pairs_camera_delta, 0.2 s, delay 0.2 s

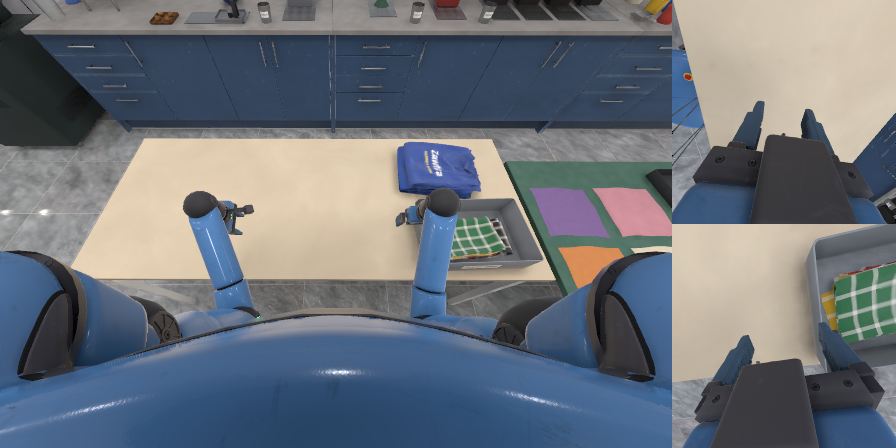R 265 -8 770, 2 19 98, 100 -3 -1, 94. L -345 0 793, 0 21 98, 1 -98 21, 55. Base. Head 0 62. Camera 863, 0 -47 -88

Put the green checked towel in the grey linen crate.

R: position x=-73 y=+4 z=-1 rotation rx=+2.8 ry=-2.2 rz=+0.7 | L: position x=+0 y=+0 z=+0 rotation rx=-0.1 ry=+0.1 rz=+0.0
